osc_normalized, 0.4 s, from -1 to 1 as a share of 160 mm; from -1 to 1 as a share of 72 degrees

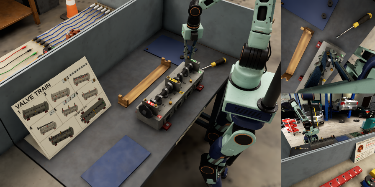R 335 -143 171, -1 0 -100, -88 -47 0, 16. Base. Camera 159 1109 1140, 24 -65 -72, -94 -34 0

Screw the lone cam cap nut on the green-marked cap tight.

[0.002, 0.000, 0.001, 0.001, -0.002, 0.005, 0.99, 0.000, 0.000, 0.000]
